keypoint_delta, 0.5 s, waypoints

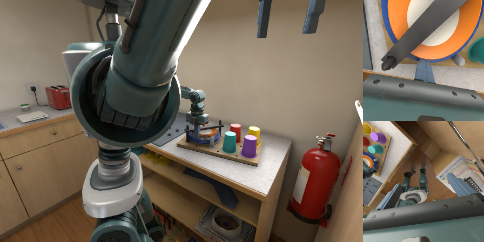R 204 -34 401, 0 100 0, 28 0 -96, 110. L 75 424 857, 0 100 0, 80 0 -60, 0. Base. Camera 1341, -1 37 93, 100 2 0

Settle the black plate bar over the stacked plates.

R500500500 L499459503503500497497501505 B500500500
